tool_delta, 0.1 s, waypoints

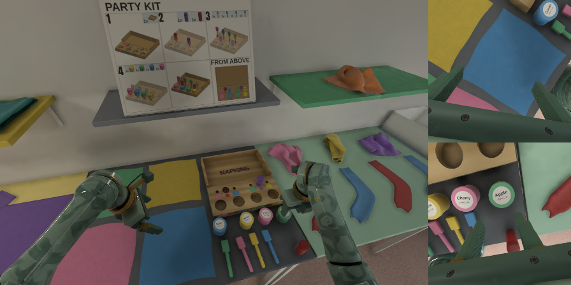R 275 591 292, 0 100 2, 98 -1 21, 48. L -198 538 255, 29 94 18, 53 -1 -85, 110. Base. Head -12 42. Camera 709, 0 67 74, 100 0 0

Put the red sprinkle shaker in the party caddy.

R456507501501498500500 L500500500500500499500 B500500500 E500499
